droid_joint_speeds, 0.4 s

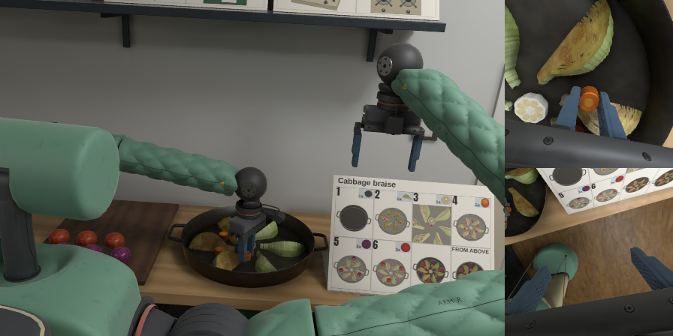R joints 163 77 -128 111 -64 116 -145, 529 -547 379, 0 0 -100, 0 -100 0, 110. L joints 102 4 -99 95 -79 80 -29, 654 -252 42, 0 0 -100, -88 47 0, 25. Torso joints 535. Camera -409 -329 705, 93 6 -36, 9 -99 5

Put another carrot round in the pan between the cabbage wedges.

[0.00, 0.00, 0.00, 0.00, 0.00, 0.00, 0.00, 0.00, -0.05, -0.01, -0.04, 0.00, -0.05, -0.04, 0.01, 0.86, 0.000]
